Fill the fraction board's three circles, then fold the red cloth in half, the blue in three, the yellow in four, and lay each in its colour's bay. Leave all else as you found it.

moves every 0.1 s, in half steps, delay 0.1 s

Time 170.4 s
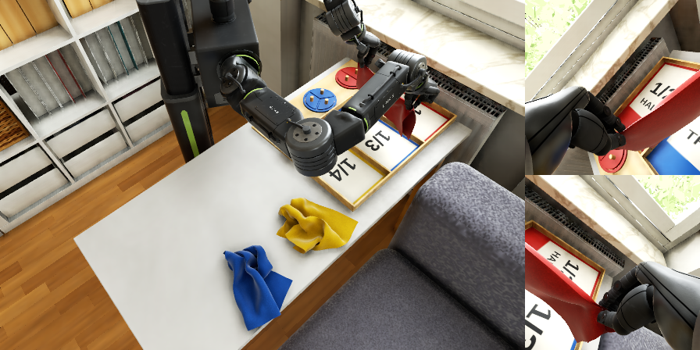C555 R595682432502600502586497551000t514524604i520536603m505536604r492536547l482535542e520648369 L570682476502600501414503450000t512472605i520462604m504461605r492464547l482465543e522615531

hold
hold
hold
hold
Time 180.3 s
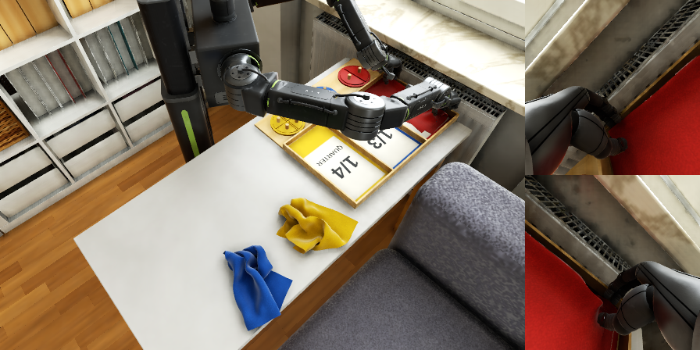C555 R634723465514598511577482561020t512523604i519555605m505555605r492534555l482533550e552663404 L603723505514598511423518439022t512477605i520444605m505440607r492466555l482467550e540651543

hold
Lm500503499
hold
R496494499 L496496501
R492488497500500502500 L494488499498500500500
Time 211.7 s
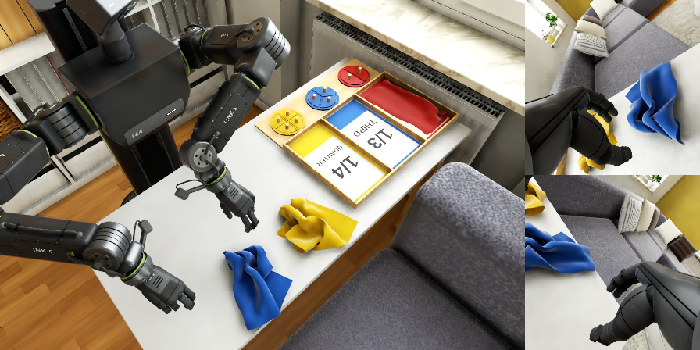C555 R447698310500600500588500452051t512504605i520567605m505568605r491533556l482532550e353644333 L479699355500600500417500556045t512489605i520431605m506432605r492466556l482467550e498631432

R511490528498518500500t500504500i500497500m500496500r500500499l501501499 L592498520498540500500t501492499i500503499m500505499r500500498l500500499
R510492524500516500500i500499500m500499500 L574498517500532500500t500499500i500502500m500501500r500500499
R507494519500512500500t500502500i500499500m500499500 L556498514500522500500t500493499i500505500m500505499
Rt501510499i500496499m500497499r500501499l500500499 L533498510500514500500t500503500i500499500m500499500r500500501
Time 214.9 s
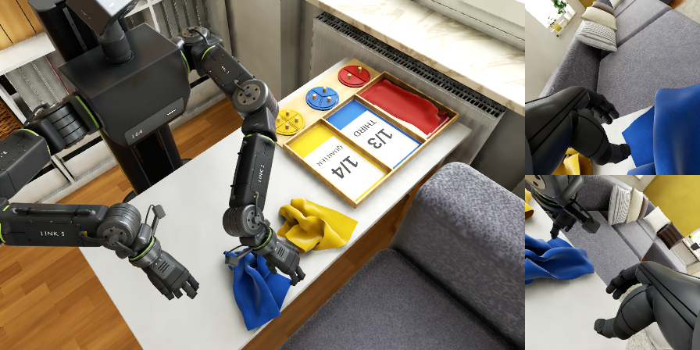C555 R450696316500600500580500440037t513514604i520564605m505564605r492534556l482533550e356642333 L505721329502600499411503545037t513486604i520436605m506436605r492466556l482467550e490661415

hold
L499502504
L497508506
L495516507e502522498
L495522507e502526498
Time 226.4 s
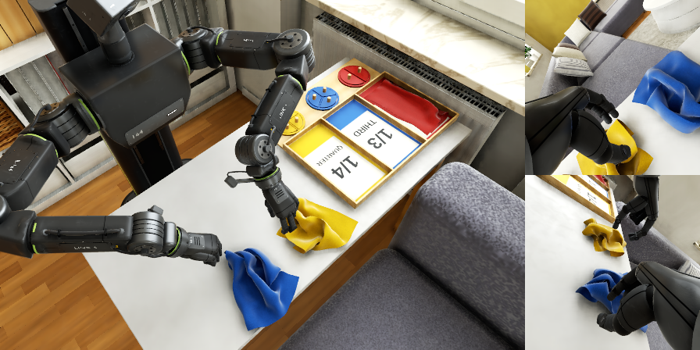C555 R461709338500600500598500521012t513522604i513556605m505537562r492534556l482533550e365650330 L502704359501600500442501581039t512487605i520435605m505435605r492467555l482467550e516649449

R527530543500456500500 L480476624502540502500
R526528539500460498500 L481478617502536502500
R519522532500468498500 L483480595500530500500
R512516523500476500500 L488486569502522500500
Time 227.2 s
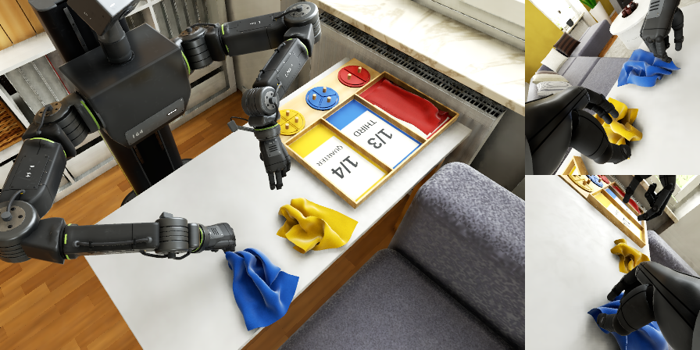C555 R466716347500600500586500552012t513522604i513556605m505537562r492534556l482533550e376656329 L498699386500600500468500595039t512487605i520435605m506435605r492467555l482467550e522649478

hold
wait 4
R496500499
hold
hold
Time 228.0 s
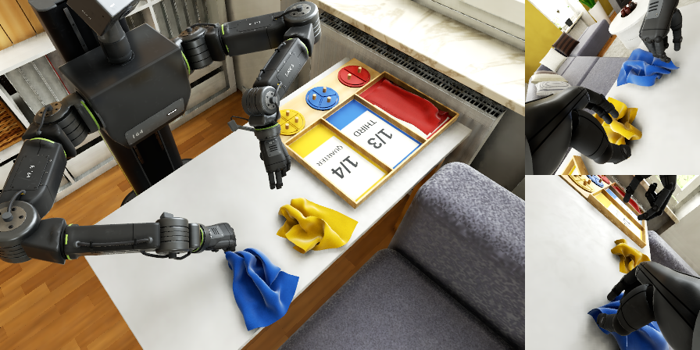C555 R467716347500600500585500552012t513522604i513556605m505537562r492534556l482533550e376657329 L498699386500600500468500595039t512487605i520435605m506435605r492467555l482467550e522649478

hold
hold
R500500502500496500500t500501500i500499500
R502504502500492500500t500505499i500495499m500500499r500500499
R503508505500482498500t500502500i500499500m500500501
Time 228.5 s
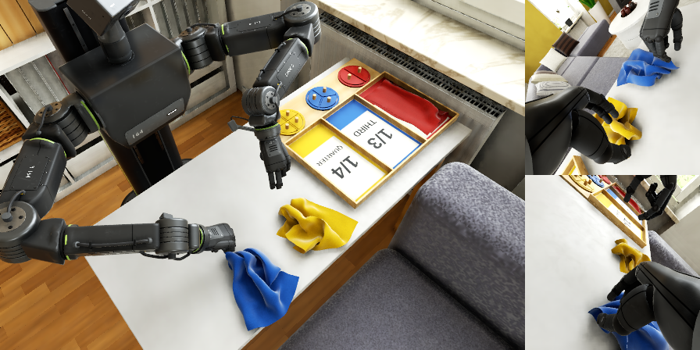C555 R466716347500600500585500553011t513522604i513555605m505537562r492534556l482533550e375657329 L498699386500600500468500595039t512487605i520435605m506435605r492467555l482467550e522649478

R503514505500474498500t500504499i500497499m501500500
R505516505500468498500t500499500i500502500m500500501
R505522505500464500500e528524503
R505522505500466500500t500498501e530520503
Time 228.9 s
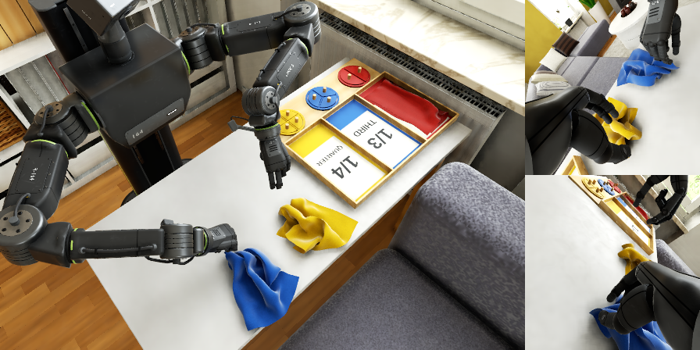C555 R467718348500600500577500563008t513525604i513554605m505537563r492534555l482533550e377660329 L498699386500600500468500595039t512487605i520435605m506435605r492467555l482467550e522649478

R503524505500472500500
R504524503500480500500
R502526502
R502526500
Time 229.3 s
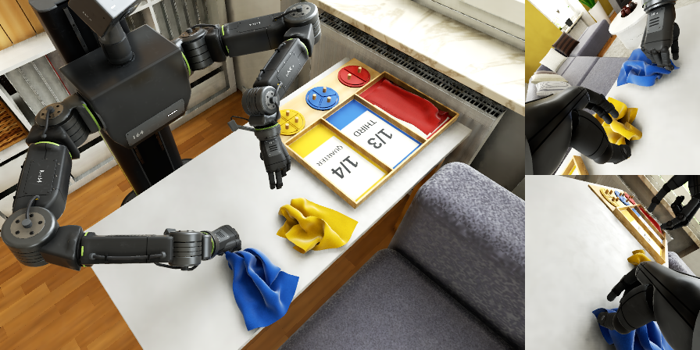C555 R468722348500600500567500574010t513523605i513555605m505537563r492534555l482533550e381663329 L498699386500600500468500595039t512487605i520435605m506435605r492467555l482467550e521650478

R500524500
R500518500
R500512500
hold
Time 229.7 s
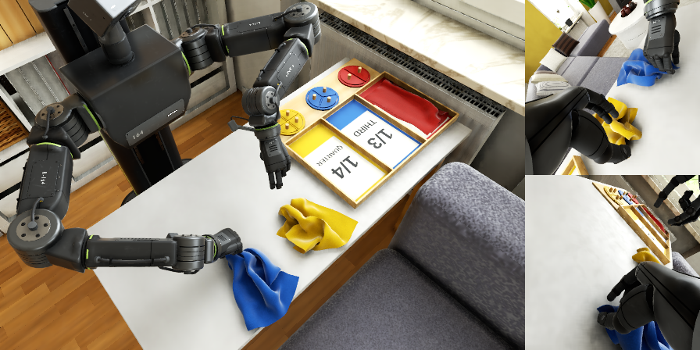C555 R468726348500600500566500575010t513523605i513555605m505537563r492534555l482533550e383665330 L498699386500600500468500595039t512487605i520435605m506435605r492467555l482467550e521650478

hold
hold
R498500502
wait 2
Rt500506500i500497501
R500498500
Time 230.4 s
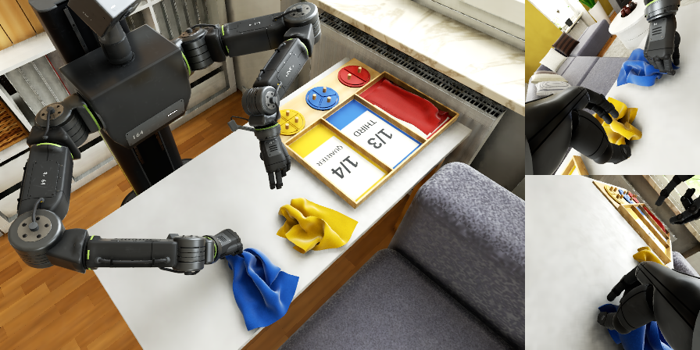C555 R468727348500600500566500575010t513524605i513555605m505537563r492534555l482533550e383666330 L498699386500600500468500595039t512487605i520435605m506435605r492467555l482467550e521650478

Rt500506500i500496500
Rt500505500i500493500
Rt500505500
Rt500505500i501493500
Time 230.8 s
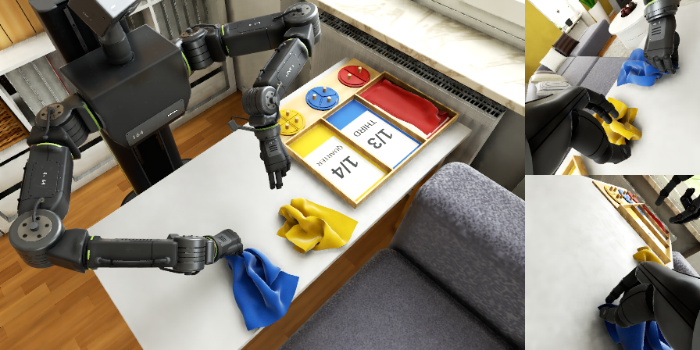C555 R468727348500600500566500575000t513531605i513549606m505537563r492534555l482533550e383666330 L498699386500600500468500595039t512487605i520435605m506435605r492467555l482467550e521650478

Rt500505500i501493499
Rt500506499i501493498
Rt500508499i501492498
Rt500508497m500500499
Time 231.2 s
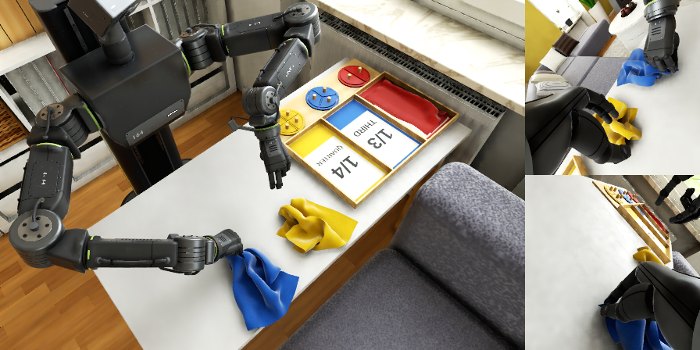C555 R468727348500600500566500575000t513534606i514545606m505537563r492534555l482533550e383666330 L498699386500600500468500595039t512487605i520435605m506435605r492467555l482467550e521650478

Rt501514494i502485494m500500497r500501498l500500499
Rt502522491i504478490r500500497l500500498
R500500500t503523492i505478490m500500497
Rt503522492i504479490m500500497r500500498l501500498
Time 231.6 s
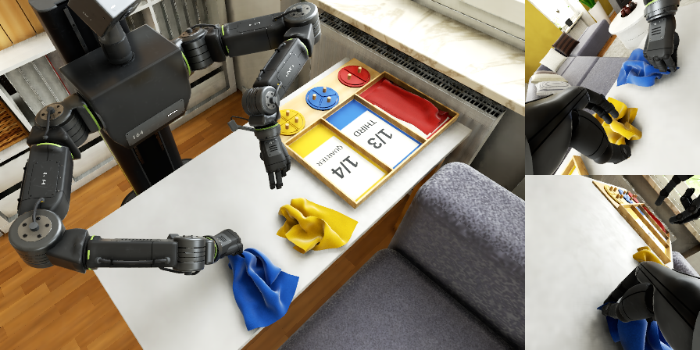C555 R468727348500600500566500575000t511536605i514544606m505537560r492534553l482533548e383666330 L498699386500600500468500595039t512487605i520435605m506435605r492467555l482467550e521650478

R502500500r500500498l501500498
Rm500500497r500500498
R502498500r500500498l500500498
Rm500500497r500500498l500500498
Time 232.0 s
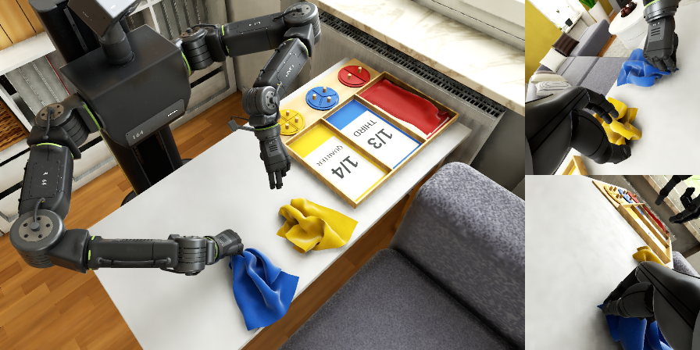C555 R469727348500600500566500575000t511537605i514544606m505537557r492534551l483533546e383666330 L498699386500600500468500595039t512487605i520435605m506435605r492467555l482467550e521650478

Rr500500498
Rm500500498r500501498l500501498
Rm500501498
hold
Rr500501499l500501499
hold
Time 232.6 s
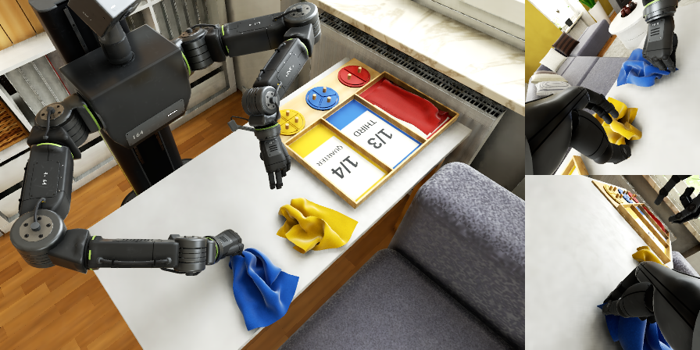C555 R469727348500600500566500575000t511537605i514544606m505538553r492535547l482535543e384666330 L498699386500600500468500595039t512487605i520435605m506435605r492467555l482467550e521650478

Rr499501499
Rr499501500
hold
Rr500501500
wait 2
R498496500
R498492500500502500500
R500486500500504500500
R500480500500506500500
R500474500500506500500
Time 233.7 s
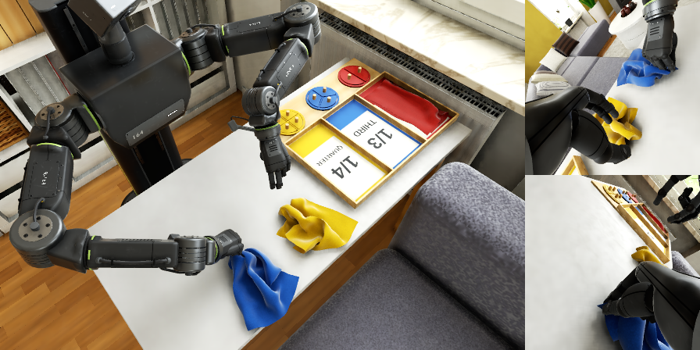C555 R469726347500600500567500575000t511537605i514544606m505538553r491536547l482535542e383665330 L498699386500600500468500595039t512487605i520435605m506435605r492467555l482467550e521650478

R500472500500508500500
R500470502500508500500
R500468502500508500500
R500468500500508500500
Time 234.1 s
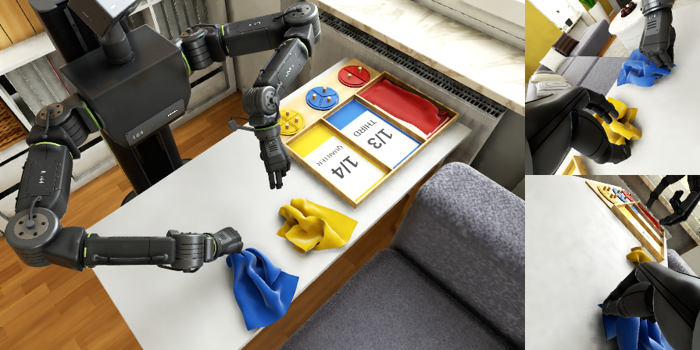C555 R469722347500600500570500572000t511537605i514544606m505538553r491536547l482535542e382663329 L498699386500600500468500595039t512487605i520435605m506435605r492467555l482467550e521650478

R500468500500508500500e494478501
R500470500500508500500
R500470500500508500500
R500476500
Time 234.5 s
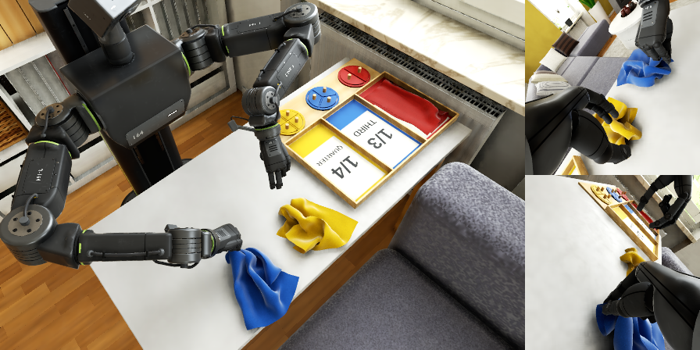C555 R469718347500600500573500569000t511537605i514544606m505538553r491536547l482535542e381660329 L498699386500600501468500595039t512487605i520435605m506435605r492467555l482467550e521650478

R498482500500506500500
hold
hold
hold
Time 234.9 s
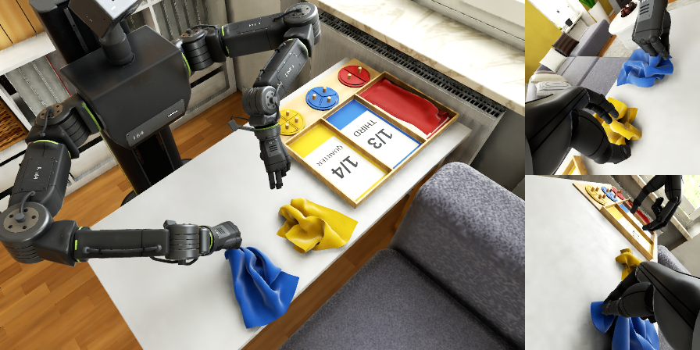C555 R470715347500600500575500566000t511536605i514544606m505538553r491536547l482535542e381659330 L498699386500600500468500595039t512487605i520435605m506435605r492467555l482467550e521650478

hold
hold
R500492500500502500500e504490501 L500498502498500500500e502494500
R500484498498504500500
R503468494498508500500 L499498504496500499500
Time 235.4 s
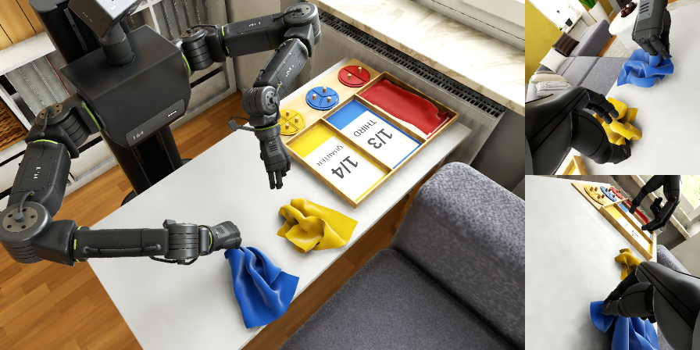C555 R470714347500600500575500566000t511536605i514544606m505538553r491536547l482535542e381658330 L498699386500600500468500595039t512487605i520435605m506435605r492467555l482467550e521650478

R503456492498514500500 L501498506496500499500
R504444491500518500500 L501496506494500499500
R504438489500520500500 L503496507494500499500
R504434489500520500500 L503496507494500499500
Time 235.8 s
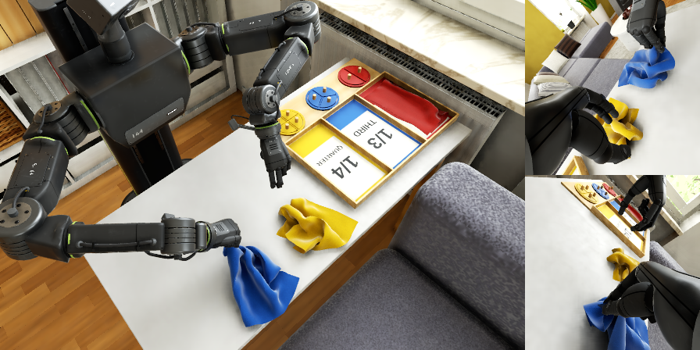C555 R470709346500600500579500561000t511536605i514544606m505538553r491536547l482535542e380655330 L499699387501600498468502595039t512487605i520435605m506435605r492467555l482467550e522649479

R504432489500520500500e497464506 L503496505494500497500
R504432489500522500500e495460507 L501496504494500497500
R504432487500522500500e497460508 L501496504494500497500
R504432487498522500500e499464508 L501496506494500499500
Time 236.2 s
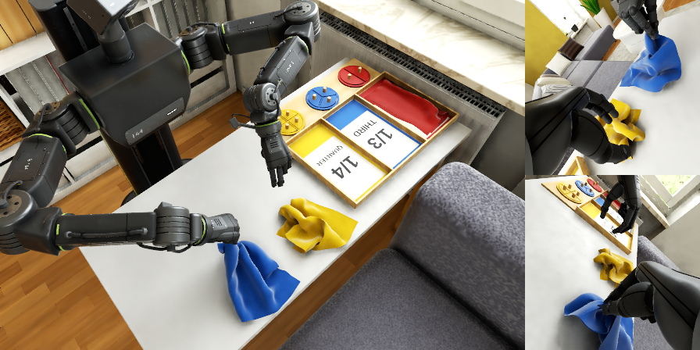C555 R471698343500600500586500551000t511536605i514544606m505538553r491536547l482535542e379649330 L499698387502600495469505595039t512487605i520435605m506435605r492467555l482467550e522650481

R504430489498522498500e494462509 L503496507494500499500
R502430490500522498500 L501496506492500499500
R499430492501522494500 L501496504492500497500
R497430493501522492500 L499496504491500496500
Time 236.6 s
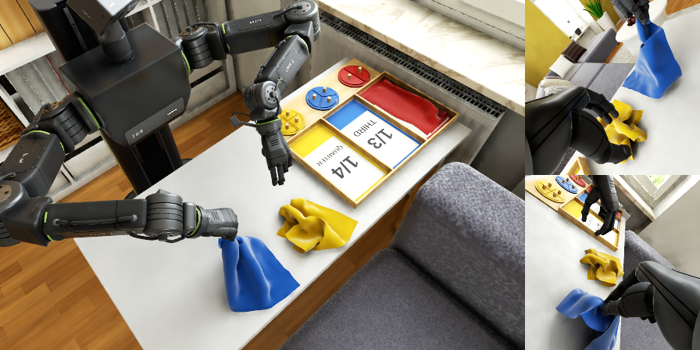C555 R472689342500600500591500542000t511536605i514544606m505538553r491536547l482535542e377643332 L500698388502600492469508595039t512487605i520435605m506435605r492467555l482467550e522651483

R495432495502522490500 L499496504491500496500
R494432497502522490500 L497496504489500496500
R492430497502522488500 L498496502489500496500
R492430499502522488500e476470510 L498496502489500496500
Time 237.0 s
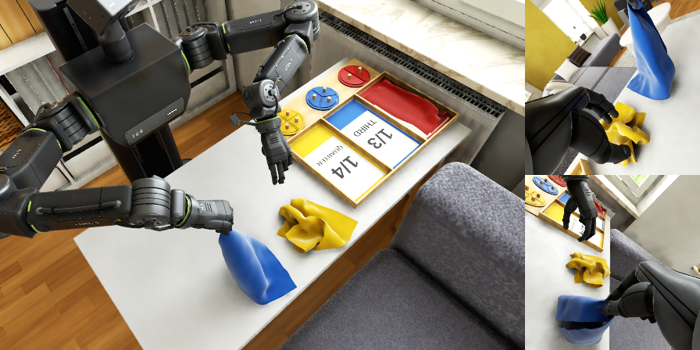C555 R472677340505600500595495530000t511536605i514544606m505538553r491536547l482535542e374639333 L500697388505599486469514594039t512487605i520435605m506435605r492467555l482467550e522652485

R492430499504524489500e477466512 L498496502489500496500
R492430499504524489500 L499496504488500498500
R492430497504524489500 L497496504491500496500
R492432499502522488500 L497496504489500496500
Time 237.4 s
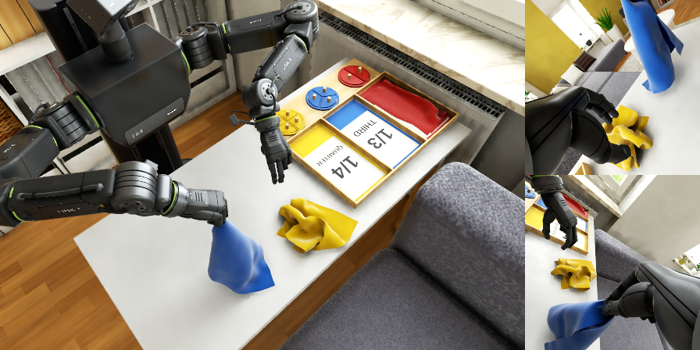C555 R471667340511599501598489518000t511536605i514544606m505538553r491536547l482535542e370634334 L500697388506598480469521593039t512487605i520435605m506435605r492467555l482467550e522653487

R492432499502522490500 L498496502489500496500
R492432499502522490500 L500494502489500496500
R490430500500524490500 L497494504487500496500
R487430502500524490500 L497492504487500496500
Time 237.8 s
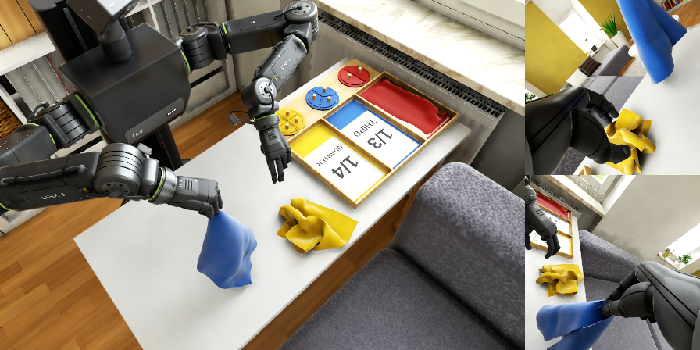C555 R470658340516599501598484508000t511536605i514543606m505538553r491536547l482535542e367631336 L500696388508597476469526592039t512487605i520435605m506435605r492467555l482467550e522655489

R487430504499524492500e482464521 L497492504485500495500
R485430503499524492500 L497492504485500495500
R487432504499524492500 L497492504485500495500
R487434502499524492500 L499492504485500495500
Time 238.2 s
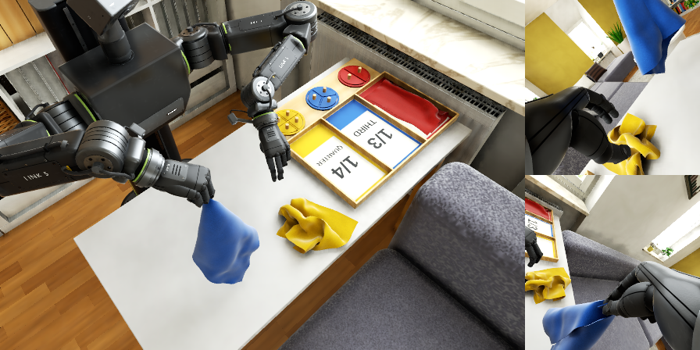C555 R469646340521598498597479494000t510537605i514543606m505538553r491536547l482535542e364626339 L500695388511594468470534589039t512487605i520435605m506435605r492467555l482467550e522657491

R487438502499522492500 L500492502487500496500
R489448502499518494500 L500494502489500496500
R491462503499512496500
R494476501498508498500
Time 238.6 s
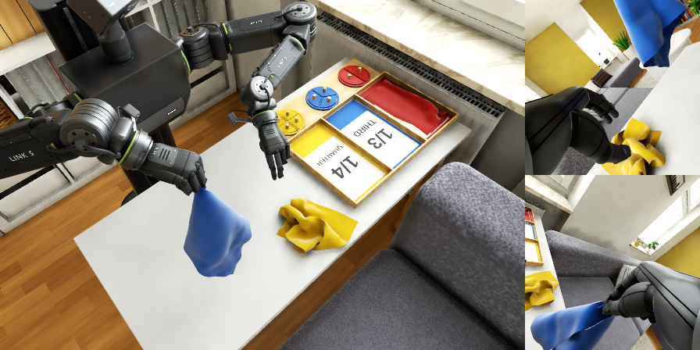C555 R467637340525597495595475483000t510536605i514543606m505538553r491536547l482535542e362622342 L500694388513591461471541587039t512487605i520435605m506435605r492467555l482467550e521658493

hold
L498498502498500500500
hold
hold
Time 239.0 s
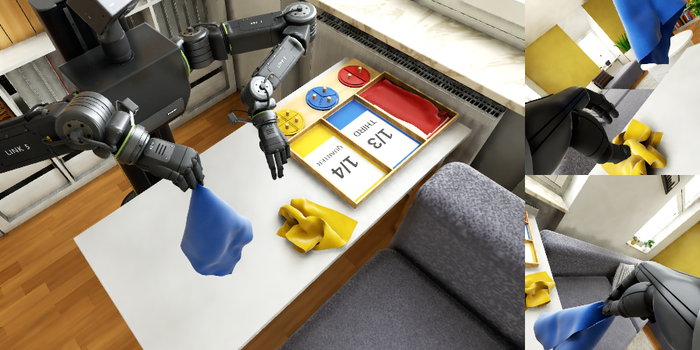C555 R467635339525597494595474481000t510537605i514543606m505538553r491536547l482535542e362620343 L500694388513591460471542586039t512487605i520435605m506435605r492467555l482467550e521659494

hold
hold
hold
hold
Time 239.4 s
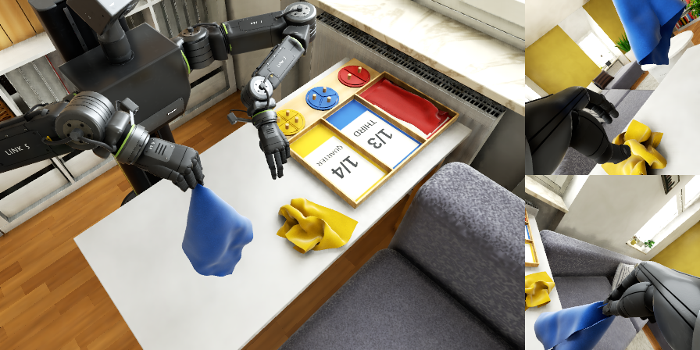C555 R467635340525597494595474481000t510537605i514543606m505538553r491536547l482535542e362620343 L500694388513591460471542586039t512487605i520435605m506435605r492467555l482467550e521659494

hold
hold
hold
hold
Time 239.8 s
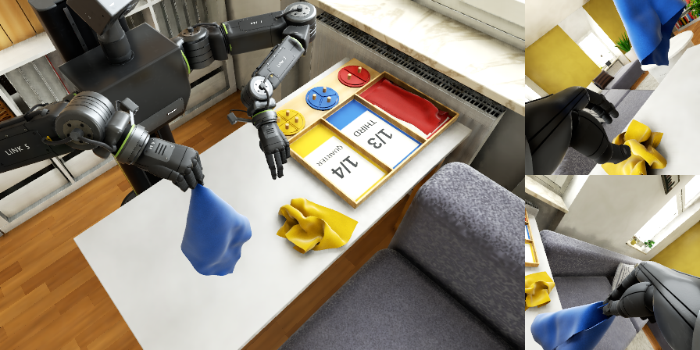C555 R467635340525597494595474481000t510537605i514543606m505538553r491536547l482535542e362620343 L500694388513591460471542586039t512487605i520435605m506435605r492467555l482467550e521659494

hold
hold
hold
hold
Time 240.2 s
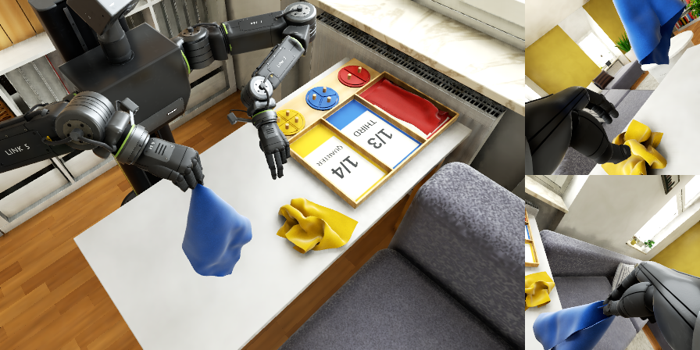C555 R467635340525597494595474481000t510537605i514543606m505538553r491536547l482535542e362620343 L500694388513591460471542586039t512487605i520435605m506435605r492467555l482467550e521659494

hold
hold
hold
hold
